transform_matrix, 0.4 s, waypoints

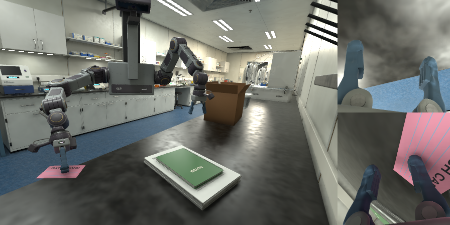R 599 -286 32, 64 20 -74, -71 -21 -67, 36. L 409 314 162, 0 0 -100, 0 -100 0, 72. Base. Camera 1180 -116 356, -92 31 -23, 31 95 4
right matrix: 0.289 -0.712 0.639 0.599 -0.957 -0.212 0.197 -0.286 -0.005 -0.669 -0.743 0.032; gripper: 0.036
left matrix: 1.000 0.000 0.000 0.409 0.000 -1.000 -0.001 0.314 0.000 0.001 -1.000 0.162; gripper: 0.072
base: 0.000 0.000 0.000

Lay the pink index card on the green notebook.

right matrix: 0.289 -0.711 0.641 0.602 -0.957 -0.211 0.197 -0.283 -0.005 -0.671 -0.741 0.028
left matrix: 1.000 0.000 0.000 0.409 0.000 -1.000 0.000 0.314 0.000 0.000 -1.000 0.163
